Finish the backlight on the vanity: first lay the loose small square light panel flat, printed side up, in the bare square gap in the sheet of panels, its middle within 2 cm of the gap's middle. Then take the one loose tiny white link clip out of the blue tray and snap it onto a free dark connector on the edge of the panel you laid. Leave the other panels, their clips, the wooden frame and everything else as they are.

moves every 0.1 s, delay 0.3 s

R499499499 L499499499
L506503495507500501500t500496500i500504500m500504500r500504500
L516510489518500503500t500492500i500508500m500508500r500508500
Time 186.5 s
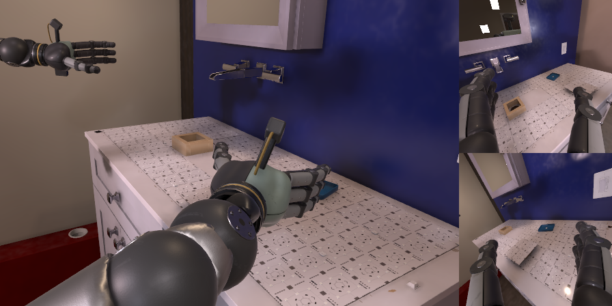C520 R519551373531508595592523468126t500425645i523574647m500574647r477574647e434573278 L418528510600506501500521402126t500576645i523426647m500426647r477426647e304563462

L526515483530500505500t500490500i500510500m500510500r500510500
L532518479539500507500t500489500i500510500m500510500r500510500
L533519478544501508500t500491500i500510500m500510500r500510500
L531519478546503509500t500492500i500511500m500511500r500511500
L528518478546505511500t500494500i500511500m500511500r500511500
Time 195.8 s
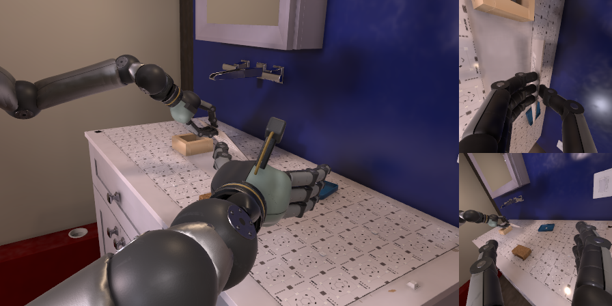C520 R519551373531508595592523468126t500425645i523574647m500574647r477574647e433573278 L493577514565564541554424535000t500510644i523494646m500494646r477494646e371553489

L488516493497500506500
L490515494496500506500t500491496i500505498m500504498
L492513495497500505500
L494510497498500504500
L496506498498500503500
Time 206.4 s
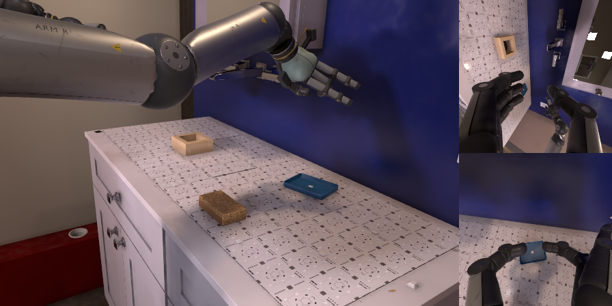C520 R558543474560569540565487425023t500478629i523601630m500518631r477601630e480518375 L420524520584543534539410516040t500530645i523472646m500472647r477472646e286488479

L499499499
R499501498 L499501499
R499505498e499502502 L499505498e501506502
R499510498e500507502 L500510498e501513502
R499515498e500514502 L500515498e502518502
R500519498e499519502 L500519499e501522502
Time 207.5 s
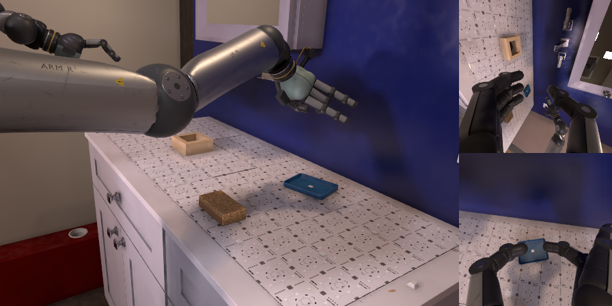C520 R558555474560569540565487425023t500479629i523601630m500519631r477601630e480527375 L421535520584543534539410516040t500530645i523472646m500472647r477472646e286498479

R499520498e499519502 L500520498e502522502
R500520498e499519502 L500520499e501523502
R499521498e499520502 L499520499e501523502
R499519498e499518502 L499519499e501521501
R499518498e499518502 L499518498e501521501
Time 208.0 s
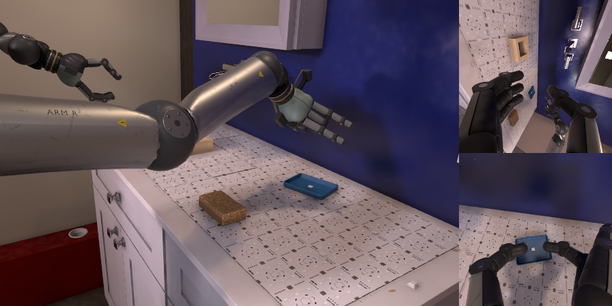C520 R558567474560569540565487425023t500479629i523601630m500519631r477601630e480540375 L421548520584543534539410516040t500530645i523472646m500472647r477472646e286509479

R499519498e499519502 L500519498e501522502
R499520498e499519502 L500520498e502522502
R499521498e499520502 L500521499e501523502
R500521498e499520502 L499521499e501523502
R500520498e499519502 L499520499e501521502
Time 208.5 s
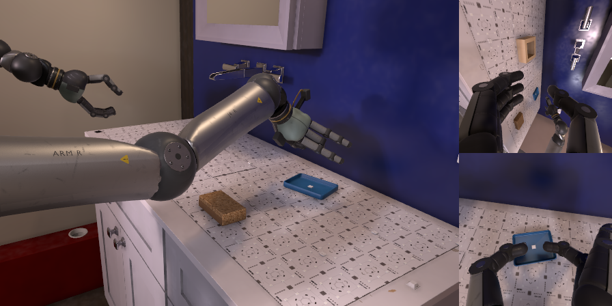C520 R558579474560569540565487425023t500479629i523601630m500519631r477601630e480551375 L421559520584543534539410516040t500530645i523472646m500472647r477472646e286521479

R499519498e499518502 L500518498e501520501
R499519498e499519502 L500519498e501521502
R499518498e499517502 L500518498e501521502
R499515499e499515502 L500515499e501520501
R499510498e499513503 L499510499e501519501
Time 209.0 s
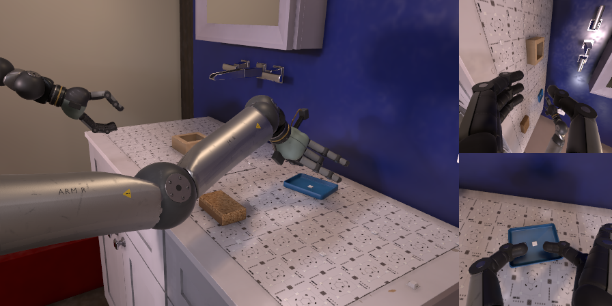C520 R558591474560569540565487425023t500479629i523601630m500519631r477601630e480563375 L421571520584543534539410516040t500530645i523472646m500472647r477472646e286532479

R499506498e499507503 L499506499e500512501
hold
hold
hold
hold
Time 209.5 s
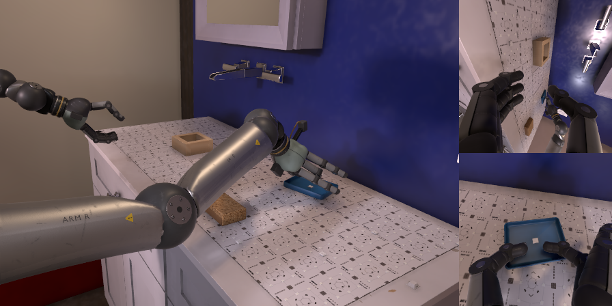C520 R558597474560569540565487425023t500479629i523601630m500519631r477601630e480571375 L420577520584543534539410516040t500530645i523472646m500472647r477472646e286542479

hold
R503502500499499501500
R507506502498498503500
R508507503498498503500
R507509502498498502500
R504510500
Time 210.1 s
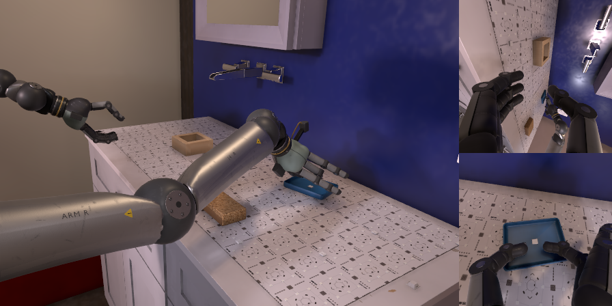C520 R560598474558571540566487426023t500479629i523601630m500519631r477601630e480570376 L420577520584543534539410516040t500530645i523472646m500472647r477472646e286542479

R501510498
R500509497
R500506498
R498503498
hold
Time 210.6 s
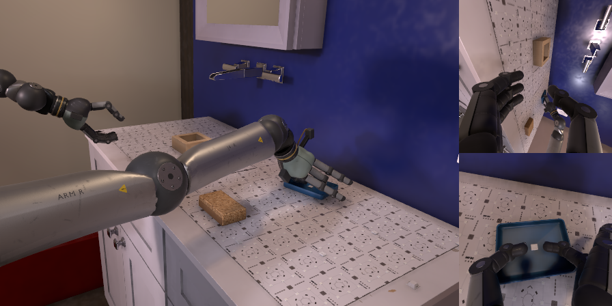C520 R562604476555573540568487428022t500479629i523601630m500519631r477601630e476562381 L420578520584543534539410516040t500530645i523472646m500472647r477472646e286542479

hold
hold
Rt500501501m500498500
R499502497t500504501m500495500
R499501497
Rt500504501m500495500
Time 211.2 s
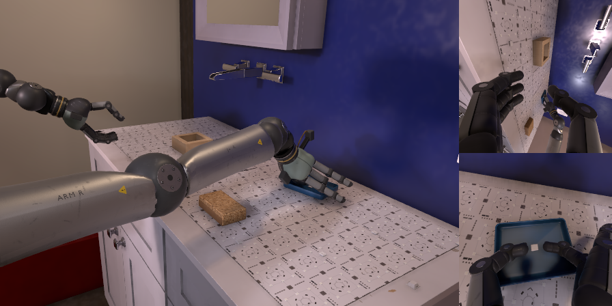C520 R562604476556573540568487428021t500480628i523601630m500519631r477601630e476562382 L420578520584543534539410516040t500530645i523472646m500472647r477472646e286542479

Rt500503500m500495500
Rt500503500m500495500
Rt500503500m500495500
R499500497t500503500m500495500
Rt500504500m500495500
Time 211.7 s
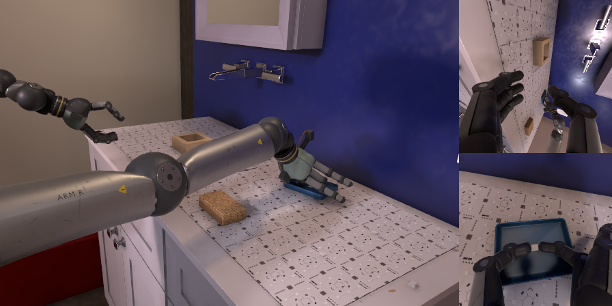C520 R562604476555573540568487428009t500485629i523601630m500511631r477601630e476562382 L420578520584543534539410516040t500530645i523472646m500472647r477472646e286542479

Rt500500499i500501499m500497497r500501499
Rt500502498i500498502m500494495r500498502
Ri500495504r500495504
Rt500503499i500494505m500494497r500494505
Rt500504499i500494504m500493497r500494505
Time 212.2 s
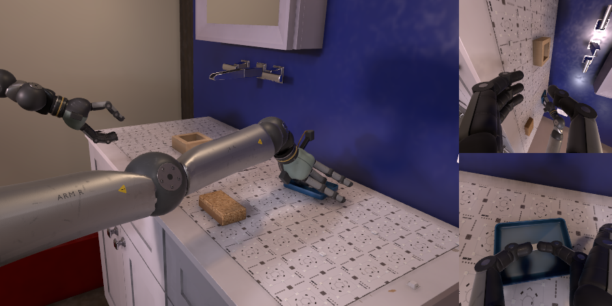C520 R562604476556573540568487428006t500486629i523601631m500510632r477601631e476562382 L420578520584543534539410516040t500530645i523472646m500472647r477472646e286542479

Ri500494504r500494504
Ri500495503r500496503
Ri500493504
Ri500493504r500496503
R498495498i500493504r500497502
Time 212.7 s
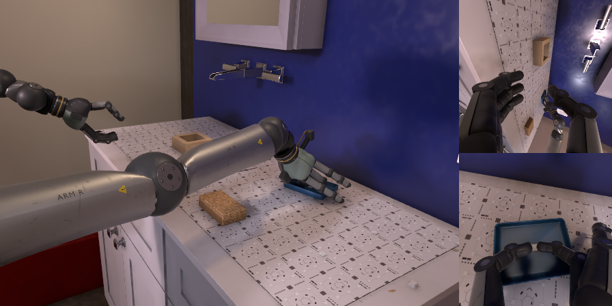C520 R562604476556573540568487428006t500486629i523592638m500509631r477593637e476562382 L420578520584543534539410516040t500530645i523472646m500472647r477472646e286542479

R498488498
R495480499m500494497r500499500
R490476501501499500500t500503498i500501499m500496497
R480479504501495500500i500504498
R470485507500490500500i500505497r500499501
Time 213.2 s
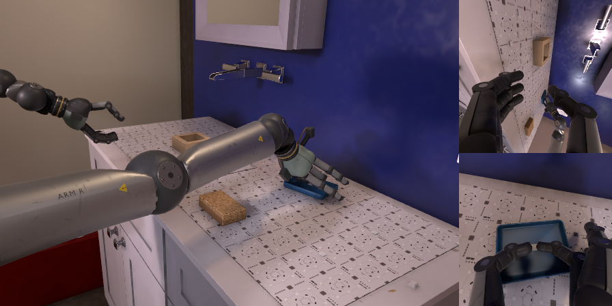C520 R562601476555573539568487428006t500486630i523584642m500509631r477590639e476561382 L421578520584543534540410516040t500530645i523472646m500472647r477472646e286542479

R466493509500485500500i500505497m500496498r500499500
R466498509500482499500e502512495
R467500509500481499500m500495498e501508497
R469499509500481499500i500500501r500500501
R470499509500481500500t500504497i500498502m500494497r500498501
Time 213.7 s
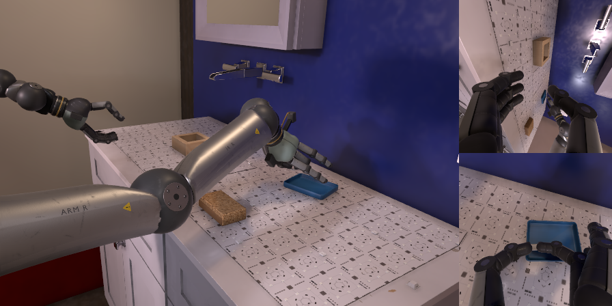C520 R549593480548573549579487441006t500486630i523589639m500509631r477589639e479567378 L420578520584543534539410516040t500530645i523472646m500472647r477472646e286542479

R472499508500482500500i500495503r500496503
R473499508500482499500i500499501r500498501
R473500508500482499500t500503498m500496497r500499500
R473499508500481499500i500502498m500496498r500501499
R473499508500481499500i500505496r500502498
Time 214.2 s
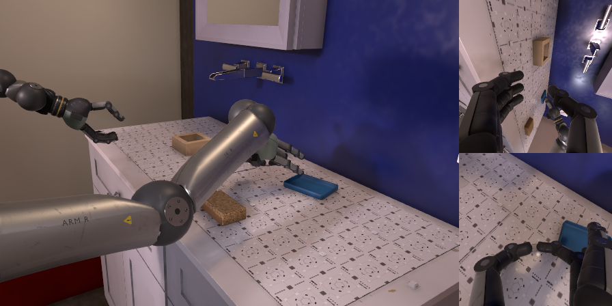C520 R531594486529572563595484475006t500486629i523587641m500509631r477587641e479571377 L420578520584543534539410516040t500530645i523472646m500472647r477472646e286542479

R473499508500482499500i500506495r500503498
R473498508500482500500
R471498509500481500500
R470499509500482499500
R468499510500482499500
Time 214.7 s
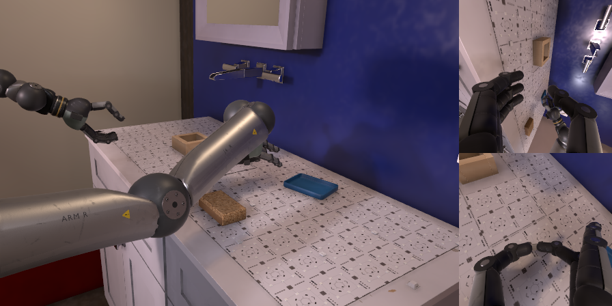C520 R517594491509572569598483505006t500486629i523589640m500509631r477589639e477569379 L420578520584543534539410516040t500530645i523472646m500472647r477472646e286542479

R467499511500482499500
R466502511500485499500
R467506509500490499500
R476513506500495500500
R484518503500498500500
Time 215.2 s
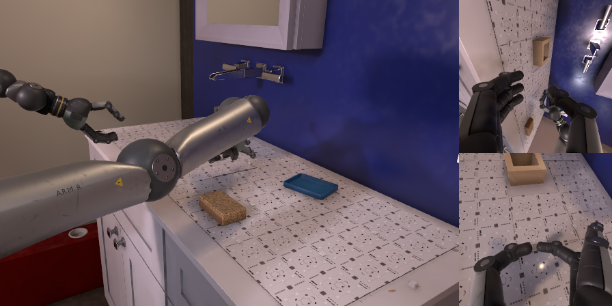C520 R500594497486572568590481538006t500486629i523590639m500509631r477589639e473557385 L420578520584543534539410516040t500530645i523472646m500472647r477472646e286542479

R492517500
R497512498
hold
hold
R500499498
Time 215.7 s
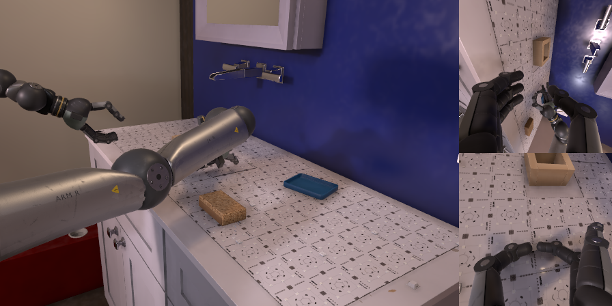C520 R490602501481572567587481545006t500486629i523590639m500509631r477589639e469564388 L421578520584543534540410516040t500530645i523472646m500472647r477472646e286542479

hold
R499499498
hold
R498501498
R498504499
R499504499
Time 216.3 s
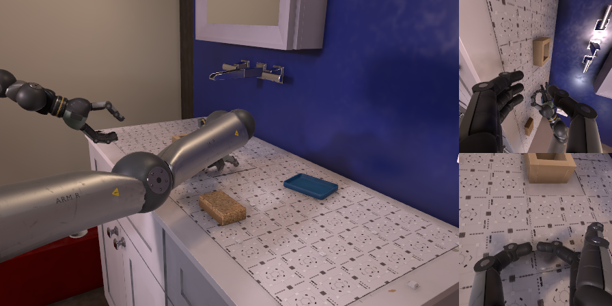C520 R490603501481572567587481545006t500486629i523590639m500509631r477589639e469564388 L420578520584543534539410516040t500530645i523472646m500472647r477472646e286542479

R499503499
R499501498
R499500498
hold
R499500498
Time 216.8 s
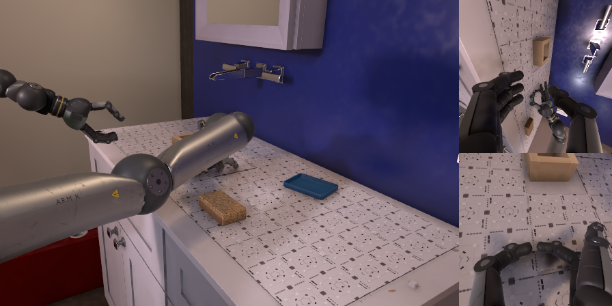C520 R490605501481572567587481545006t500486629i523590639m500509632r477589639e469565388 L420578520584543534539410516040t500530645i523472646m500472647r477472646e286542479

hold
hold
Rt500502500i500504497m500496498r500501500
Rt500501500i500502499m500499499
R499499498t500499500i500501500m500501500r500499500
